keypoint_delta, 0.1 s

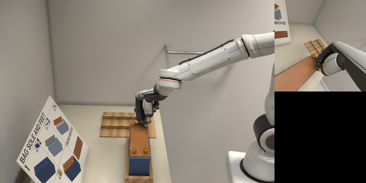R 58 722 1156, -1 100 1, -46 -1 89, 6, tips 21 53 176, 34 80 178, 9 82 178, -14 57 92, -30 56 83. Base. Camera 862, 2 45 89, 100 -4 0

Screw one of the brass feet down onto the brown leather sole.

R498502501488501503511501496t501505499i499495499m500498499r500500498l500500499 B500500500
